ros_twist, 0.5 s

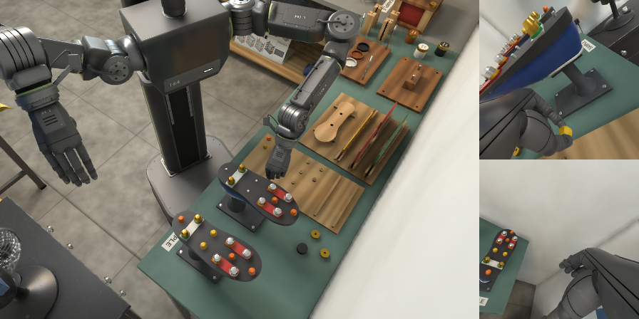R 433 -368 476, 0 0 -100, 100 0 0, 81, tips 13 -10 103, 18 89 104, 3 90 105, -11 90 102, -24 88 86. L 471 77 87, 0 0 -100, -56 83 0, 4, tips 13 -27 105, 13 -51 107, 6 -37 56, -8 -34 50, -18 -34 45. Base. Camera 891 -315 1015, -47 30 -83, 52 85 2

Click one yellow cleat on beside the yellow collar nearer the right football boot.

right_twist: {linear: {x: 0.000, y: 0.001, z: 0.000}, angular: {x: 0.00, y: 0.00, z: 0.00}}
right_gripper: {position: 0.081}
right_thumb: {thumb_x: 0.000, thumb_y: 0.000, thumb_z: 0.000}
right_index: {index_x: 0.000, index_y: 0.000, index_z: 0.000}
right_middle: {middle_x: 0.000, middle_y: 0.000, middle_z: 0.000}
right_ring: {ring_x: 0.000, ring_y: 0.000, ring_z: 0.000}
right_little: {little_x: 0.000, little_y: 0.000, little_z: 0.000}
left_twist: {linear: {x: 0.011, y: -0.022, z: 0.228}, angular: {x: 0.00, y: 0.00, z: 0.00}}
left_gripper: {position: 0.000}
left_thumb: {thumb_x: 0.000, thumb_y: 0.000, thumb_z: 0.000}
left_index: {index_x: 0.000, index_y: 0.000, index_z: 0.000}
left_middle: {middle_x: 0.000, middle_y: 0.000, middle_z: 0.000}
left_ring: {ring_x: 0.000, ring_y: 0.000, ring_z: 0.000}
left_little: {little_x: 0.000, little_y: 0.000, little_z: 0.000}
cmd_vel: {linear: {x: 0.000, y: 0.000}, angular: {z: 0.000}}
